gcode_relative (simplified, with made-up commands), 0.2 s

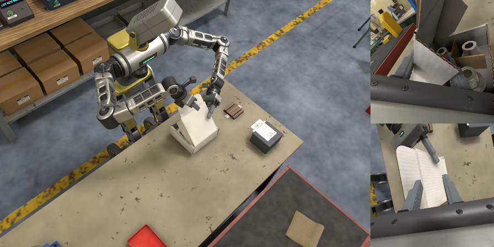R 466 -33 236, 28 50 -82, 95 -3 30, 39. L 490 35 113, 41 -89 -21, -70 -17 -69, 57. Base. Camera 1025 -786 1429, -35 45 -82, 70 70 8

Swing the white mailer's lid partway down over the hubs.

T1 G91 G1 X-2.6 Y0.2 Z-0.6 A0.1 B-0.3 C0.2 S39.2
T2 G91 G1 X0.0 Y0.0 Z0.0 A0.0 B0.0 C0.0 S57.3
